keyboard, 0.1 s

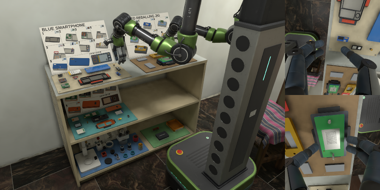R 173 545 1432, 0 100 -1, 48 -1 -88, 59, tips 0 -39 137, 12 37 139, -12 37 139. L -138 481 1195, 0 100 0, -52 1 85, 39, tips 0 28 145, 12 -28 147, -12 -28 146. Base. Camera 1365, 0 52 86, 100 0 0

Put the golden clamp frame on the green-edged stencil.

R> a1 r2
